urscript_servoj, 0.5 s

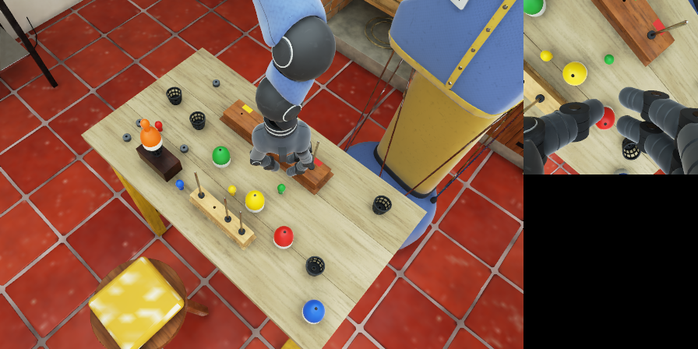R joints 118 19 -116 108 -69 27 31, 675 -10 240, -13 -2 -99, -82 57 9, 12, tips 0 -18 177, 15 17 179, -15 17 178. Torso joints 734. Base. Camera 981 293 992, -30 -36 -88, -80 60 2
servoj([2.0554, 0.3258, -2.0197, 1.8786, -1.1990, 0.4765, 0.5364])
rq_move(234)
set_thumb([0.000, -0.018, 0.177])
set_index([0.015, 0.017, 0.179])
set_middle([-0.015, 0.017, 0.178])
set_torso([0.734])
set_base([0.000, 0.000, 0.0000])

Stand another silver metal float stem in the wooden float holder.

servoj([2.0043, 0.2203, -2.0971, 1.5772, -1.1965, 0.5305, 0.3395])
set_index([0.015, 0.017, 0.178])
set_base([0.000, 0.000, 0.0002])
